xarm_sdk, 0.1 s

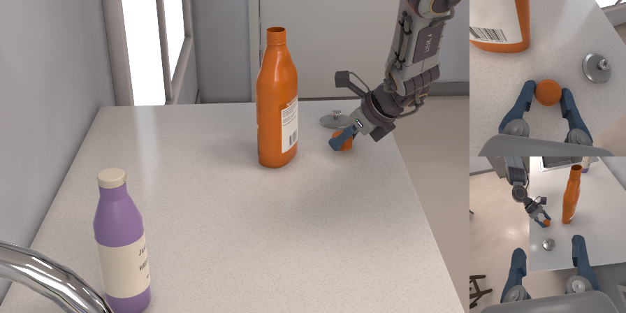R 349 -220 1186, 1 79 -61, 99 7 10, 72. L 331 3 936, 53 -41 -74, -61 -79 0, 37. Base. Camera 480 1166 1511, 5 -89 -46, -100 -3 -4
right.set_servo_cartesian([349.5, -219.6, 1186.3, 171.0, -52.0, 100.9])
right.set_gripper_position(850)
left.set_servo_cartesian([331.0, 3.0, 936.2, -179.9, -41.9, -37.8])
left.set_gripper_position(441)
base.move(0.0, 0.0, 0.0)

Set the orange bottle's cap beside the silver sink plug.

right.set_servo_cartesian([349.5, -219.5, 1186.3, 171.0, -52.0, 101.0])
left.set_servo_cartesian([329.9, 1.3, 929.8, -180.0, -41.8, -37.7])
left.set_gripper_position(327)
base.move(0.1, 0.1, 0.0)
